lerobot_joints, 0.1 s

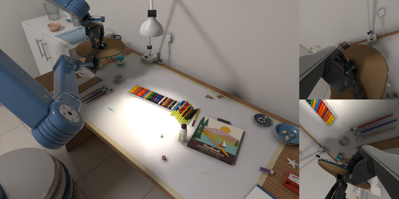R joints 18 50 -58 124 -9 -41 -122, 656 -125 934, 87 46 16, 14 8 -99, 0, tips 22 38 179, 29 57 162, 7 58 157, -15 57 154, -39 98 155. L joints 79 8 -96 94 47 -102 118, 703 -87 967, -3 1 -100, -84 -54 2, 10, tips 26 -45 154, 25 -87 156, 9 -64 89, -14 -61 80, -32 -59 72. Torso joints 470. Camera 37 -1117 1551, 56 53 -64, 68 -73 0
{"right_j1.pos": 17.7, "right_j2.pos": 50.4, "right_j3.pos": -58.1, "right_j4.pos": 123.9, "right_j5.pos": -8.6, "right_j6.pos": -40.8, "right_j7.pos": -121.8, "right_grip.pos": 0, "right_thumb_x.pos": 21.7, "right_thumb_y.pos": 38.0, "right_thumb_z.pos": 179.4, "right_index_x.pos": 28.5, "right_index_y.pos": 57.2, "right_index_z.pos": 162.4, "right_middle_x.pos": 7.2, "right_middle_y.pos": 58.5, "right_middle_z.pos": 156.8, "right_ring_x.pos": -14.8, "right_ring_y.pos": 57.5, "right_ring_z.pos": 154.3, "right_little_x.pos": -39.0, "right_little_y.pos": 98.2, "right_little_z.pos": 155.3, "left_j1.pos": 78.8, "left_j2.pos": 8.5, "left_j3.pos": -95.7, "left_j4.pos": 93.9, "left_j5.pos": 47.1, "left_j6.pos": -102.4, "left_j7.pos": 117.6, "left_grip.pos": 7, "left_thumb_x.pos": 25.7, "left_thumb_y.pos": -44.8, "left_thumb_z.pos": 154.4, "left_index_x.pos": 25.5, "left_index_y.pos": -86.9, "left_index_z.pos": 155.7, "left_middle_x.pos": 9.4, "left_middle_y.pos": -64.2, "left_middle_z.pos": 88.5, "left_ring_x.pos": -13.7, "left_ring_y.pos": -61.1, "left_ring_z.pos": 79.6, "left_little_x.pos": -32.1, "left_little_y.pos": -59.1, "left_little_z.pos": 72.3, "t1.pos": 470.2}

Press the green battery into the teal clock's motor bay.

{"right_j1.pos": 17.3, "right_j2.pos": 50.2, "right_j3.pos": -57.8, "right_j4.pos": 123.8, "right_j5.pos": -9.4, "right_j6.pos": -40.4, "right_j7.pos": -121.4, "right_grip.pos": 0, "right_thumb_x.pos": 22.4, "right_thumb_y.pos": 55.2, "right_thumb_z.pos": 176.2, "right_index_x.pos": 26.8, "right_index_y.pos": 45.2, "right_index_z.pos": 153.6, "right_middle_x.pos": 7.2, "right_middle_y.pos": 56.5, "right_middle_z.pos": 152.8, "right_ring_x.pos": -14.9, "right_ring_y.pos": 57.7, "right_ring_z.pos": 154.7, "right_little_x.pos": -38.9, "right_little_y.pos": 98.9, "right_little_z.pos": 155.3, "left_j1.pos": 79.0, "left_j2.pos": 8.5, "left_j3.pos": -95.4, "left_j4.pos": 94.0, "left_j5.pos": 47.3, "left_j6.pos": -102.6, "left_j7.pos": 117.4, "left_grip.pos": 8, "left_thumb_x.pos": 25.8, "left_thumb_y.pos": -44.4, "left_thumb_z.pos": 154.5, "left_index_x.pos": 25.6, "left_index_y.pos": -87.5, "left_index_z.pos": 157.5, "left_middle_x.pos": 9.4, "left_middle_y.pos": -64.3, "left_middle_z.pos": 88.5, "left_ring_x.pos": -14.6, "left_ring_y.pos": -61.2, "left_ring_z.pos": 79.6, "left_little_x.pos": -32.0, "left_little_y.pos": -59.1, "left_little_z.pos": 72.3, "t1.pos": 470.3}
